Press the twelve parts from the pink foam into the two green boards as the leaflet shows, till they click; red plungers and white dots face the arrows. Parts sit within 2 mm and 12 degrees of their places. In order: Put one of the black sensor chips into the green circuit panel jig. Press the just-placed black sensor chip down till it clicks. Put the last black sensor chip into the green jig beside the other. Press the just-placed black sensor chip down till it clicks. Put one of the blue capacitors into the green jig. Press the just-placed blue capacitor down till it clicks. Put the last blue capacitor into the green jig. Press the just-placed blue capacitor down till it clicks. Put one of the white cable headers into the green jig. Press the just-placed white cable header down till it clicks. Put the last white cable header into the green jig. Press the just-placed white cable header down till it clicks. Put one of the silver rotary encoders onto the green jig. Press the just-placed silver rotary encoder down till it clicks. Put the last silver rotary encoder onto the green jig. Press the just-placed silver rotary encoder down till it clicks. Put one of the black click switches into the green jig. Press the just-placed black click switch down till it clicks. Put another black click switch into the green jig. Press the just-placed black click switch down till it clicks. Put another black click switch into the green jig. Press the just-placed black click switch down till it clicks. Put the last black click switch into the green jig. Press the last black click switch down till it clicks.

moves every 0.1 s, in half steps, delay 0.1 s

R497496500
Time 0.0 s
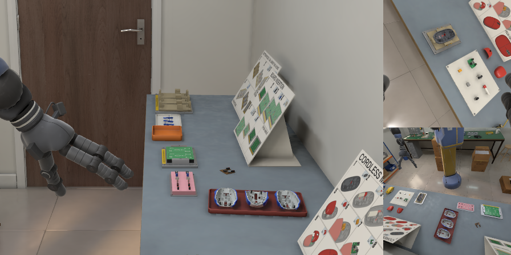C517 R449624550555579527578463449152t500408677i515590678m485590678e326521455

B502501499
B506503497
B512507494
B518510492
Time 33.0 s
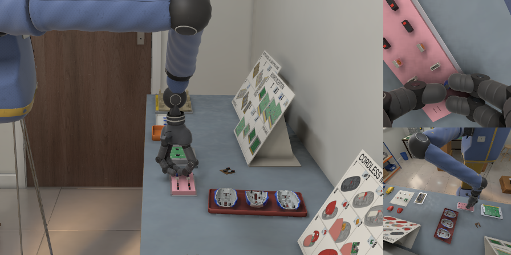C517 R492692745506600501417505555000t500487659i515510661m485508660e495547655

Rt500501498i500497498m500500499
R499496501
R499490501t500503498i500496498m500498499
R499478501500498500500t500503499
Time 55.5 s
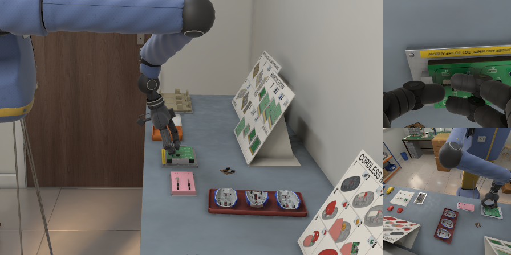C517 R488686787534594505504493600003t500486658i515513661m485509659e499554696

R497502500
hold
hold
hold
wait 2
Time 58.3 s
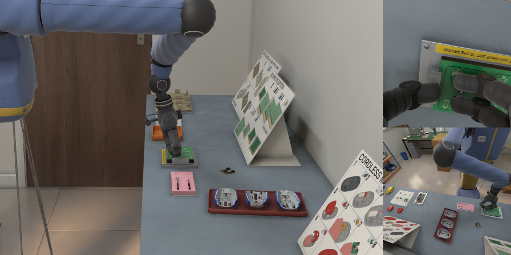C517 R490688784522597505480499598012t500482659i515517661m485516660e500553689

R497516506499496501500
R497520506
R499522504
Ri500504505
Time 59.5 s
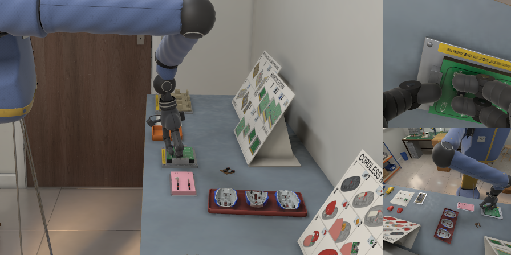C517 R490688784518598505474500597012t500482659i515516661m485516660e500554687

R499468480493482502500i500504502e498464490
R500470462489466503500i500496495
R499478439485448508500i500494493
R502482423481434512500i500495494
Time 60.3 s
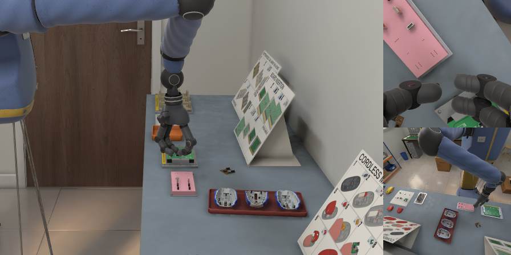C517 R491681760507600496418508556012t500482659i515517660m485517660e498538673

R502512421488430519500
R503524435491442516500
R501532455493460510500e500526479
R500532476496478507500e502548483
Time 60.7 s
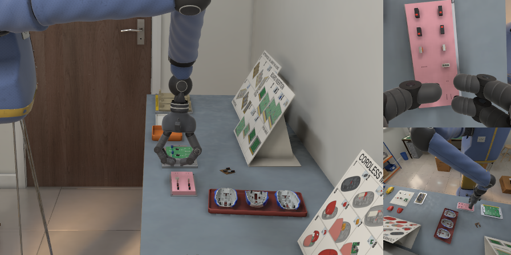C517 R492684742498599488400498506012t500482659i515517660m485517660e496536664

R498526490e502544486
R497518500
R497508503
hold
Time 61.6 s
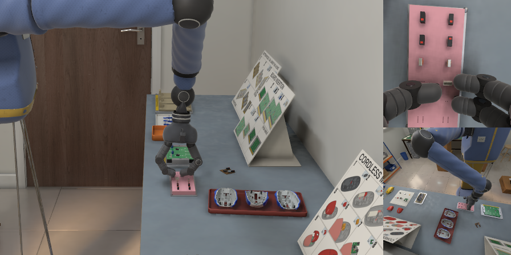C517 R492691738496599486400495496012t500482659i515517660m485517660e496543662

R497504503501500499500
R497502503
hold
hold
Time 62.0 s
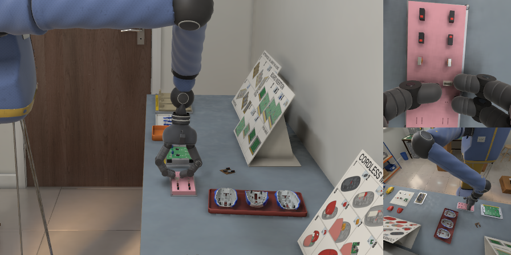C517 R492692738496599487400495495012t500482659i515517660m485517660e497545662

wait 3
Rt500505500i500495500m500495500
hold
Ri500495500m500495500
Rt500504500i500495500m500495500
Rt500499499i500500499m500495500
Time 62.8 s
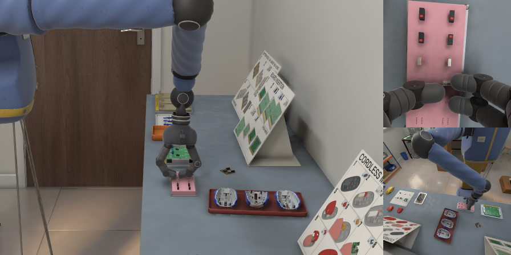C517 R492692739496599487400496495004t500486659i515513660m485512660e497545662

Rt500500499i500499499m500500499
Rt500502498i500497498m500500499
hold
R499494501
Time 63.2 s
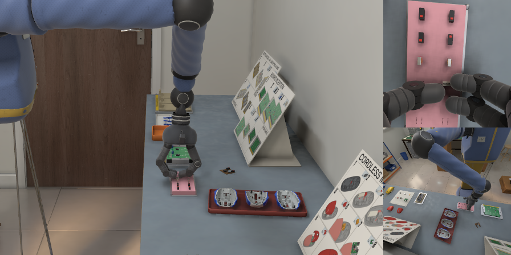C517 R492692739496599487400495495003t500486659i515513660m485509659e497545662

R499490501
R499478501
R497464503500498500500
R494458519500488500500
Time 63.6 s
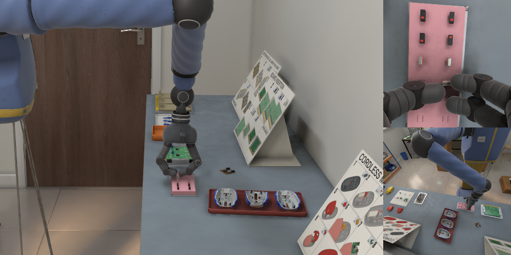C517 R492690739496599487400496495003t500486659i515513660m485509659e496543661

R492460544500470500500
R488468576501450501500e509472568
R483478604503434500500e510478596
R480486625503420500500e508480619
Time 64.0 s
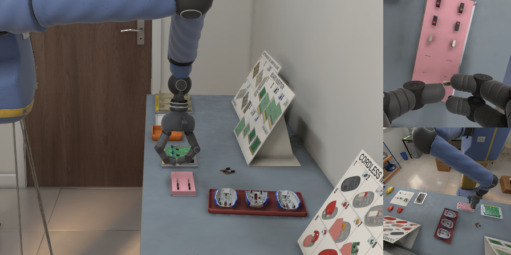C517 R490682748499599488404495473003t500486659i515513660m485509659e497537669

R478494637501410499500e503486633
R476498641501406499500e495486639
R475500637500408497500e486488639
R477506626498416496500e483494625
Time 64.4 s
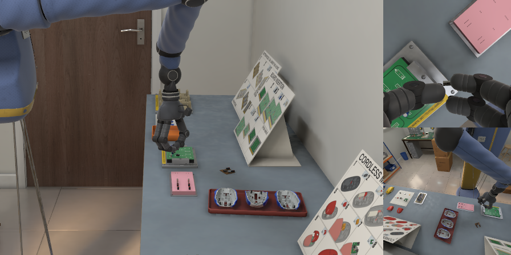C517 R486681777506599490440496420003t500486659i515513660m485509659e497533699

R483514607498430496500e481502607
R488520578499448499500
R491524546499468499500
R495522520501486499500
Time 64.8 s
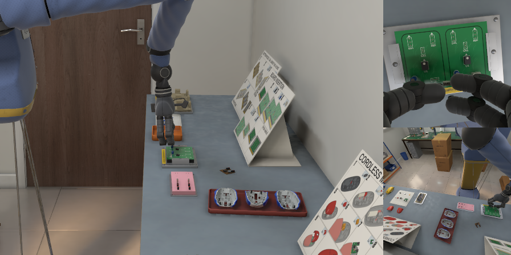C517 R483684801512599493490494401003t500486659i515513661m485509659e493532724

R497516506501496499500
R499508501
R499504501
hold
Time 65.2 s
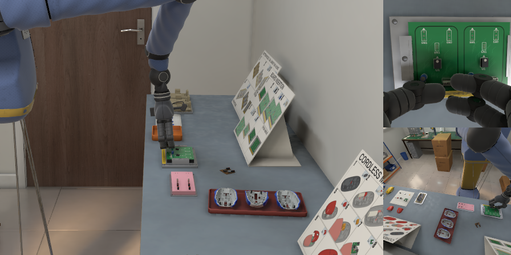C517 R483688803514599493497494400003t500486659i515513661m485509659e493535728

hold
hold
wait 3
R499498501501500499500
R499500501
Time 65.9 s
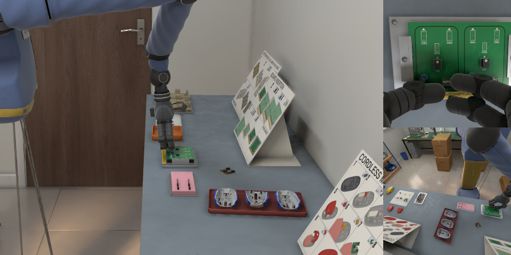C517 R483689803514599494497494400003t500486659i515513661m485509659e493535727

R499502501
R499504501
R497504500
R497502500
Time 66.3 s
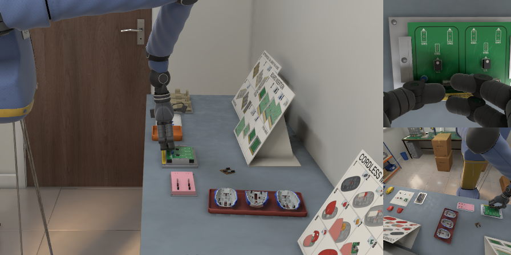C517 R483690803514599494497495400003t500486659i515513661m485509659e493536727

R499500501
hold
hold
hold
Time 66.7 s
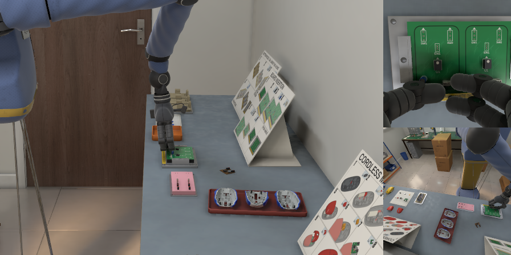C517 R483690803514599494497495400003t500486659i515513661m485509659e493536727

hold
R497498500500496500500t500501499i500498499
R497498500500494500500t500499500i500499500
R499496501500498500500t500498500i500502500m500502500
R499494501500504500500t500497500i500503500m500503500
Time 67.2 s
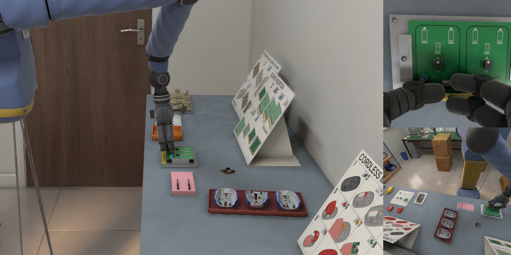C517 R483690803514599495499495400003t500486659i515513661m485509659e493536727

R497492503500504503500t500496500i500504500m500506500
R496492507500502508500m500505501
R495492514499500518500t500499500m500504501
R492492520500500527500
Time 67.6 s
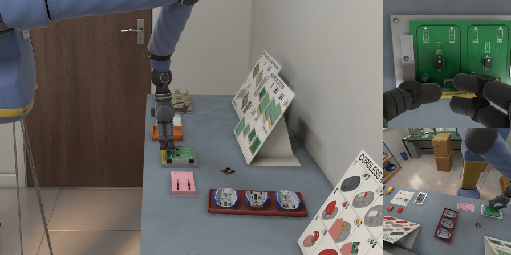C517 R482689804509599495497495400011t500482659i515517661m485515660e493536726

R495496517501502525500
R495502512501500517500
R495510506500500508500
R496516499
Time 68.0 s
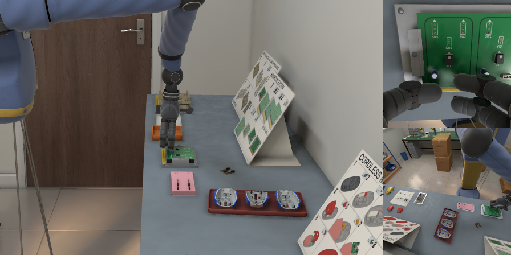C517 R481689807494600495498495400012t500482659i515517660m485516660e494539723

R496518496
R497520497
R496518499
Ri500504506
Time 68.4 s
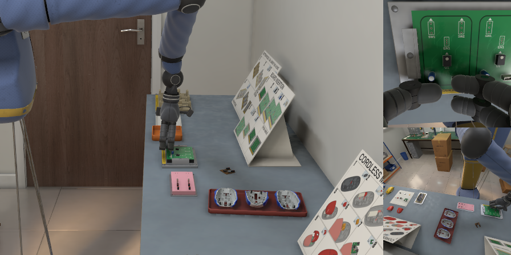C517 R481691806494600494498494400010t500482659i515514655m485516660e495541723

Ri500505508
Ri500506509
R497512503i500507510
R496500507i500507511
R498488509i500508511
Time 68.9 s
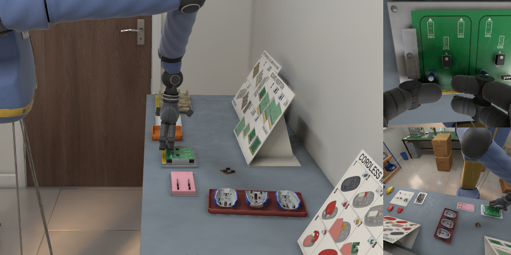C517 R481691806494600494497494400010t500482659i515514656m485516660e495541723

R497478506i500508509e500484494
R497468500501502501500
R498464490501512499500i500502500
R502466480498524496500i500496495
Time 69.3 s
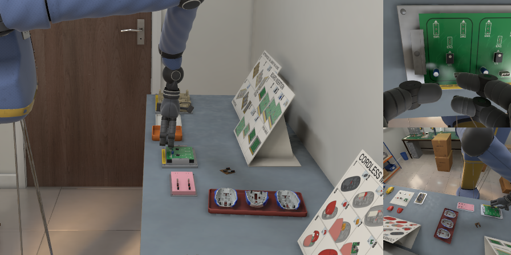C517 R481686807493600495497495400014t500482659i515522667m485516660e494537722

R507476469498538493500i500495494
R510484460498550490500
R512492449500564489500i500498498
R516498441501574487500e511514437
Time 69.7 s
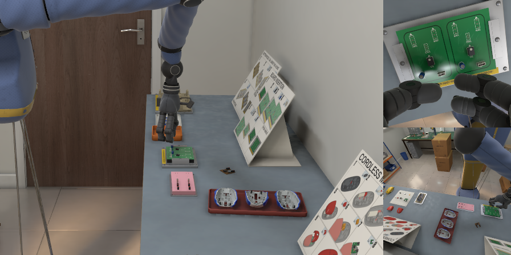C517 R483681800497600496470495405012t500482659i515517661m485516660e496536713

R517500434502582486500
R517498428504590484500
R517498426506592484500
R518498424509594484500e504518419
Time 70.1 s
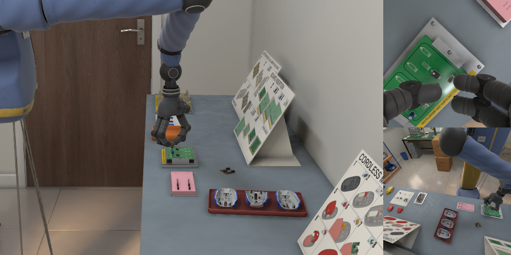C517 R487681786506600497420503441012t500482659i515517661m485516660e498539697

R518498424511594485500e501516416
R518498424514596485500e498520417
R519500423516596485500e495522414
R518500421519598485500e492524411
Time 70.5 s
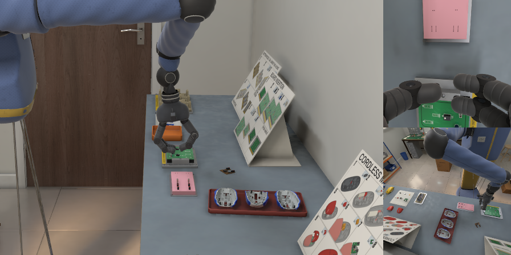C517 R492681769516599499402516509012t500482659i515517661m485516660e499543678

R519498420522598485500e488522410
R521498421525596485500e483522406
R518498424526592486500e482524413
R515498430525586488500
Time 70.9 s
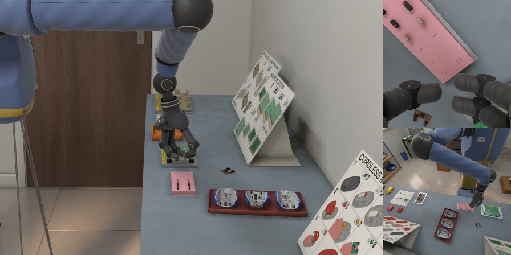C517 R497681751526597500437517576012t500482659i515517661m485516660e496547658

R514500437524576489500
R513500444524568489500
R511506453521556492500e480520439
R508516461517544494500e482522451
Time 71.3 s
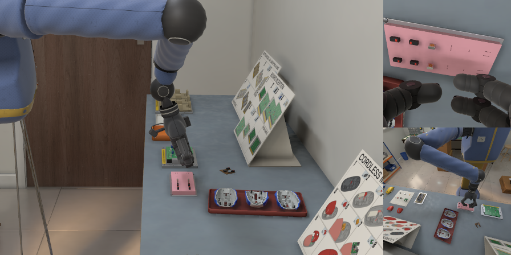C517 R501681736534594501492502600012t500482659i515517661m485516660e491552641

R506522476513532495500
R502524489508518497500
R500522494503508497500
R499516499
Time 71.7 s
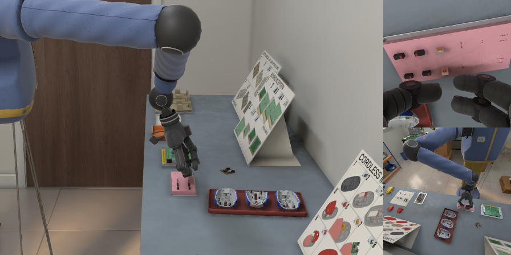C517 R503686730538593501517492598012t500482659i515517661m485516660e489556634

R497508503
hold
hold
hold
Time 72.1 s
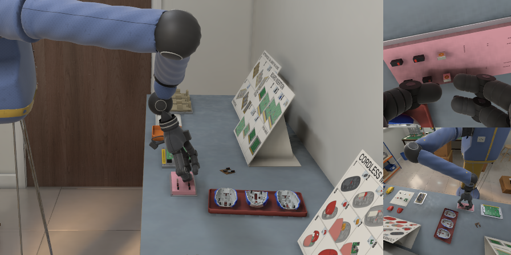C517 R503688730538592501518492598012t500482659i515517661m485516660e489559634

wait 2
R497504500
R496508502
R496506502
R499502501
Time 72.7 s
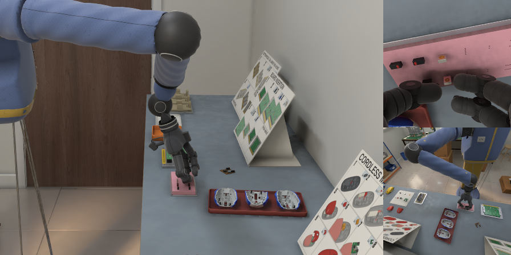C517 R502690730538592501518492598012t500482659i515517661m485516660e489560634

R499500501
hold
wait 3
Rt500505500i500494500m500495500
hold
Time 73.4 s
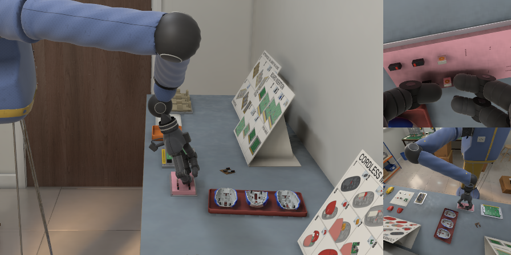C517 R503690729538592501518492598012t500482659i515517660m485516660e489560634

Rt500505500i500494500m500495500
Rt500504500i500494500m500495500
Rt500499500i500499499m500495500
Rt500500498i500498498m500500499
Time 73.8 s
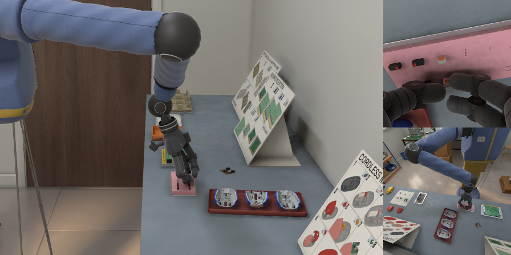C517 R503690729538592501518492598001t500487660i515511662m485510660e489560634

Rt500501498i500497497m500501499
Rt500502498
R497494500t500503499i500497499m500499500
R496490502
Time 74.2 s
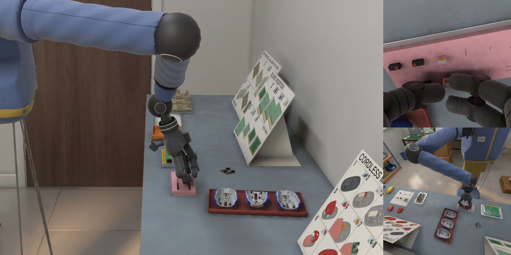C517 R503690729538592501518492598002t500486658i515511660m485510659e489560634

R497480503
R499470504499498501500e500476497
R497464519497486503500
R495464544495468506500
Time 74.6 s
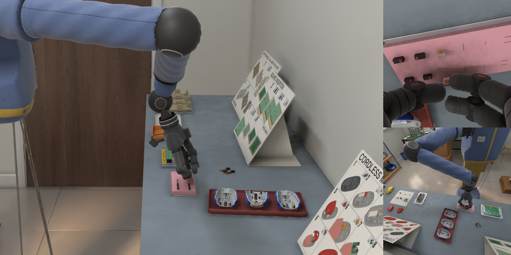C517 R503686730538593501516492598001t500487659i515512661m485508659e489557634

R492474571493450510500
R493482594493432513500e511492526
R492488609496420513500e515478540
R492492615500414508500e516482545
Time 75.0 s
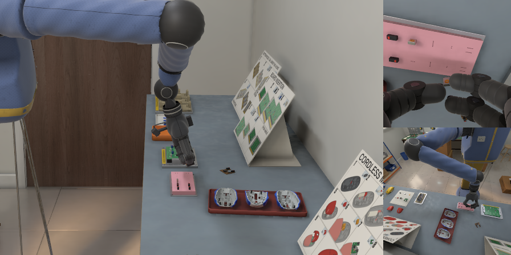C517 R501681747528595511474497597001t500487659i515512661m485508659e491553640

R490494618505412507500e515498543
R491496616507412504500e513506542
R491500616511412500500e512510543
R491506608515420498500
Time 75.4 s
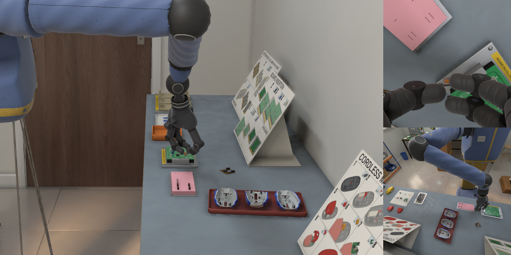C517 R499681773512596526420494560001t500487659i515512661m485508659e495550652

R491512595515430498500
R496512567513450495500
R495518538508472497500
R496514516506488500500
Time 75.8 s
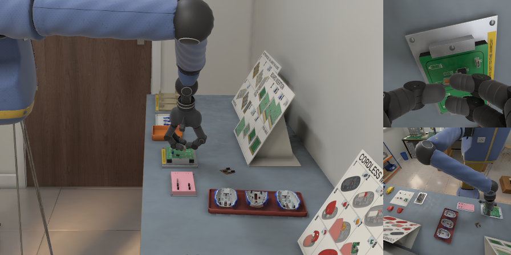C517 R498684791500593536402492518001t500487659i515512661m485508659e497554662

R497510506503496500500
hold
Ri500495498
hold
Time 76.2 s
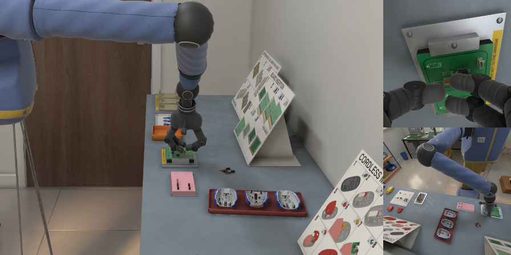C517 R498686792498593538401492515001t500487659i515512661m485508659e497556663

hold
hold
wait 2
R497502500
R499506499
